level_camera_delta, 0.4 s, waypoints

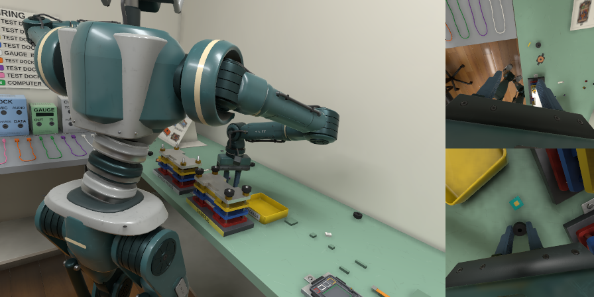R 75 431 951, -1 100 1, -96 0 -28, 27. L -351 141 1159, 0 100 1, 96 0 28, 72. Base. Camera 1269, 3 29 96, 99 -11 0

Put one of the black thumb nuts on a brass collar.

R496469501500500500473 B500500500
